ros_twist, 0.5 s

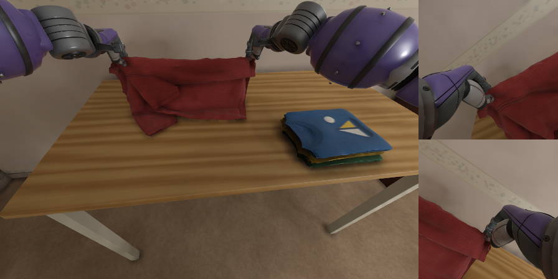R 768 -207 186, 50 7 -86, 86 1 50, 0, tips 15 49 121, 21 57 126, 4 54 124, -13 50 122. L 767 207 187, 50 0 -86, -86 -1 -50, 0, tips 17 -44 122, 23 -60 126, 5 -58 126, -13 -52 122. Base. Head -6 45. Camera 206 -9 377, 70 -7 -71, -11 -99 0

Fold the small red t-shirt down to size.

right_twist: {linear: {x: -0.018, y: 0.012, z: -0.024}, angular: {x: 0.02, y: -0.04, z: 0.01}}
right_gripper: {position: 0.000}
right_thumb: {thumb_x: 0.000, thumb_y: 0.000, thumb_z: 0.000}
right_index: {index_x: 0.000, index_y: 0.000, index_z: 0.000}
right_middle: {middle_x: 0.000, middle_y: 0.000, middle_z: 0.000}
right_ring: {ring_x: 0.000, ring_y: 0.000, ring_z: 0.000}
left_twist: {linear: {x: -0.005, y: 0.011, z: -0.023}, angular: {x: 0.01, y: -0.05, z: 0.00}}
left_gripper: {position: 0.000}
left_thumb: {thumb_x: 0.000, thumb_y: 0.000, thumb_z: 0.000}
left_index: {index_x: 0.000, index_y: 0.000, index_z: 0.000}
left_middle: {middle_x: 0.000, middle_y: 0.000, middle_z: 0.000}
left_ring: {ring_x: 0.000, ring_y: 0.000, ring_z: 0.000}
cmd_vel: {linear: {x: 0.000, y: 0.000}, angular: {z: 0.000}}
head: {pan: 0.00, tilt: 0.00}
